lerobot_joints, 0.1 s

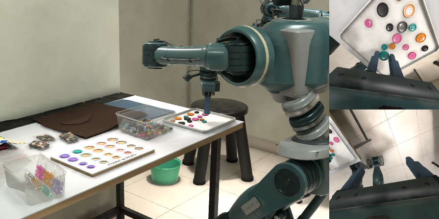R joints 108 73 -92 124 -77 100 -125, 352 -298 221, 0 0 -100, -5 -100 0, 110. L joints 85 16 -98 102 83 -81 134, 390 0 56, 1 -1 -100, 74 -68 1, 27. Torso joints 304. Base. Camera -876 1333 602, 72 -63 -29, -66 -75 1
{"right_j1.pos": 107.9, "right_j2.pos": 72.8, "right_j3.pos": -91.5, "right_j4.pos": 123.8, "right_j5.pos": -76.7, "right_j6.pos": 99.8, "right_j7.pos": -125.2, "right_grip.pos": 100, "left_j1.pos": 84.8, "left_j2.pos": 16.2, "left_j3.pos": -98.0, "left_j4.pos": 102.0, "left_j5.pos": 82.8, "left_j6.pos": -81.5, "left_j7.pos": 134.2, "left_grip.pos": 24, "t1.pos": 304.3, "forward.pos": 0.0, "left.pos": 0.0, "turn_left.pos": 0.0}

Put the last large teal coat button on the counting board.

{"right_j1.pos": 107.7, "right_j2.pos": 72.9, "right_j3.pos": -91.6, "right_j4.pos": 123.9, "right_j5.pos": -76.9, "right_j6.pos": 99.6, "right_j7.pos": -125.1, "right_grip.pos": 100, "left_j1.pos": 85.7, "left_j2.pos": 25.9, "left_j3.pos": -99.3, "left_j4.pos": 112.7, "left_j5.pos": 82.2, "left_j6.pos": -81.4, "left_j7.pos": 133.5, "left_grip.pos": 20, "t1.pos": 306.0, "forward.pos": -0.2, "left.pos": 0.0, "turn_left.pos": 0.0}
